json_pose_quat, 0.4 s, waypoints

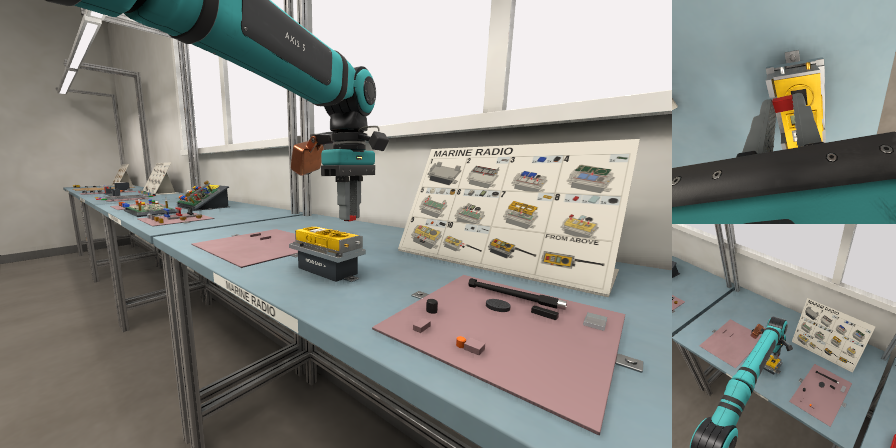R 692 191 125, 0 -1 -100, -99 -13 0, 21. Camera 277 -254 216, 64 75 -18, 76 -65 -1
{"arm": {"position": [0.692, 0.191, 0.125], "rotation": [0.004, 0.752, -0.659, 0.002], "gripper": 0.021}}

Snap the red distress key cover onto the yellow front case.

{"arm": {"position": [0.668, 0.286, 0.122], "rotation": [0.001, 0.732, -0.682, -0.001], "gripper": 0.010}}
